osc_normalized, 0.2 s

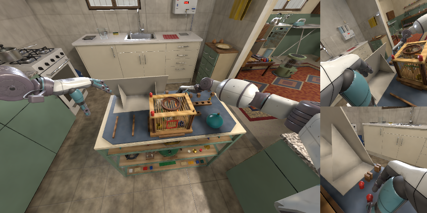R 796 -314 44, -12 49 -87, 97 23 0, 17, tips 21 32 153, 23 84 155, 9 54 93. L 646 181 278, 8 -28 -96, -72 65 -25, 119, tips 21 14 152, 30 -129 154, 5 -130 155. Base. Head -14 46. Camera 209 -19 627, 68 -16 -72, -24 -97 0

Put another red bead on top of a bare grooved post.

[-0.006, 0.037, -0.069, 0.000, 0.000, 0.000, 0.72, 0.000, 0.000, 0.000, 0.000, 0.000, 0.000, 0.000, 0.000, 0.000, 0.000, 0.000, 0.000, 0.000, 0.000, 0.000, -1.00, 0.000, 0.000, 0.000, 0.000, 0.000, 0.000, 0.000, 0.000, 0.000, 0.000, 0.000, 0.000, 0.000, 0.000]
